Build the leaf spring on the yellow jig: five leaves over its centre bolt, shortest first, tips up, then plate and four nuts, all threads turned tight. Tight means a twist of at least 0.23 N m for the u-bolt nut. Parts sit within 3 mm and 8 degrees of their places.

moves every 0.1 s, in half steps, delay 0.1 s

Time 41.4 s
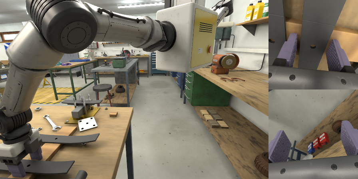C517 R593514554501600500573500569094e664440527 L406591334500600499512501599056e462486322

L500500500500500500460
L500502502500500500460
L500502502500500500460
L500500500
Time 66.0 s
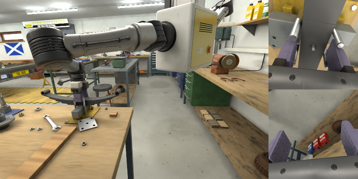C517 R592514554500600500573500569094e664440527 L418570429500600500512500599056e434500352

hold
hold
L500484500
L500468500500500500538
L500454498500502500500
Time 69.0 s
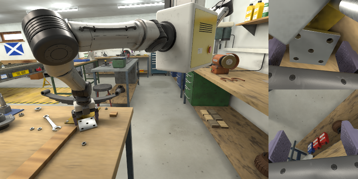C517 R593514554501600500573500569094e664440527 L431591405493599513589500546094e446494336

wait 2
L500500500500500500460
L500500500500500500460
L500500500500500500460
hold
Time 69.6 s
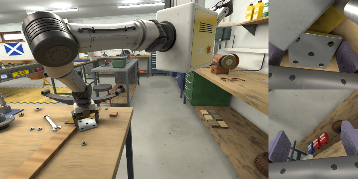C517 R593514554501600500573500569094e664440527 L430593405493599513589501546094e445495337

L500500500500500500460
L500500500500500500460
L500500500500500500490
L500500500500500500490
L500500500500500500490
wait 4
L506492496
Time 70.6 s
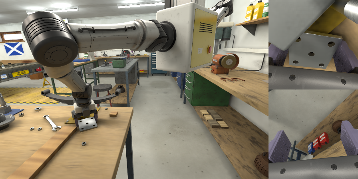C517 R593514554501600500573500569094e664440527 L430593405493599513589501546084e445495337

L512482492
L518468486
L518452484
L514424484e539466461
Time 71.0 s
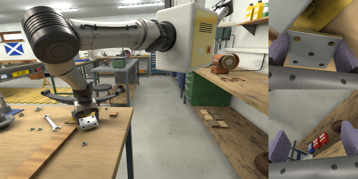C517 R593514554501600500573500569094e664440527 L433589403492599513589501546084e447492334

L508402488498502498500e549468455
L498396506496510500500
L487406528494520500500
L472424559492532500500
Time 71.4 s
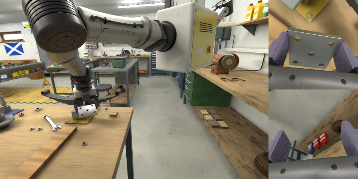C517 R593514553501600500573500569094e664440527 L434570402493599512591501542084e456486327

L462444583490542500500
L453462597488546498500
L453476599488548498500
L456486595488546498500
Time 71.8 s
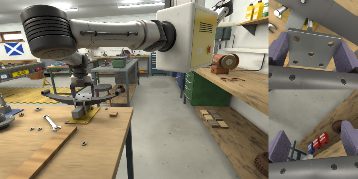C517 R593514554501600500573500569094e664440527 L428560416497600507598502518084e446491336

L462494583490540498500
L474504557494526498500
L485510530498514500500
L494508510498506500500
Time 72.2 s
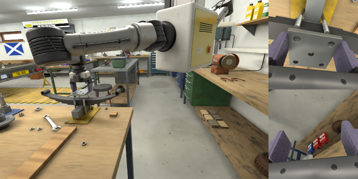C517 R593514554501600500573500569094e664440527 L420559433500600501599500489084e434499353

L496504504
hold
hold
hold
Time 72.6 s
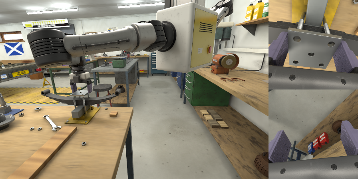C517 R593514554501600500573500569094e664440527 L419561434500600500599500488084e433500355

L500504498500500502500
L498514498
L498524496
L500528498
L500524500
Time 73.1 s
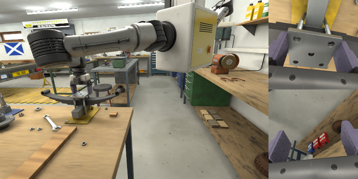C517 R593514554501600500573500569094e664440527 L419564434500600500599501488084e433500355

L500522500500500500510
L498512500
hold
hold
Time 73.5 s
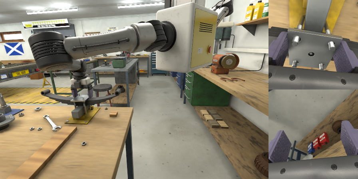C517 R593514554501600500573500569094e664440527 L419568434500600501599501488084e433502355

hold
hold
hold
hold
L500484500
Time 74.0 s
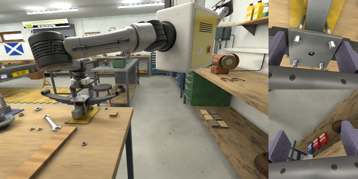C517 R593514554501600500573500569094e664440527 L419568434500600501599501488094e433502355

L502466500500500500460
L502458500500504500460
L504462500500510500460
L510474504500522500500e498484500
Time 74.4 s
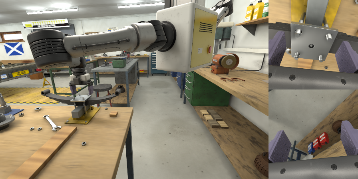C517 R592514554500600500573500569094e664440527 L419562434499600501599501486094e433500355

L516484506500534500460e498490502
L520492509500542500460
L524498509498548500460
L530502513498562500465
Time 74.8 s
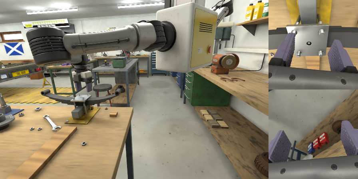C517 R593514554500600500573500569094e664440527 L423559435500600501593501462059e433499355

L534506517500576500500
L540508519500584500500
L542508519500588500500
L544510517500592500500
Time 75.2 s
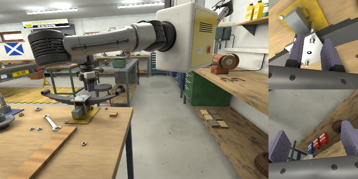C517 R593514554501600500573500569094e664440527 L429560438500600500566501425033e432500357

L542512517500592500500
L542514517498588500500e489504524
L540516517498586500500
L538518517500582500500
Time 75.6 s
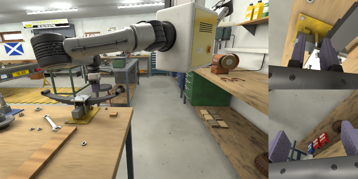C517 R593514554501600500573500569094e664440527 L438562442500600500500500400028e430502361

L536520515500576500500
L530520513500564500500
L522522511500550500500
L518528508500542500500
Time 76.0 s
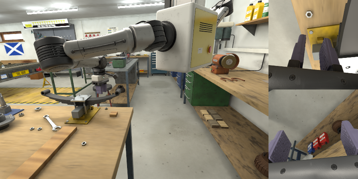C517 R593514554501600500573500569094e664440527 L445567445499600500452500412028e428504366

L518536506500538500500
L512550504500526500500
L506562504500514498500
L502560500
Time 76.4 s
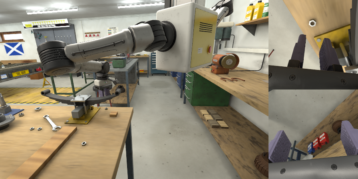C517 R593514554501600500573500569094e664440527 L448575447500600500433500425028e428508370

L502546500500500500500
L500526500
hold
L498502500
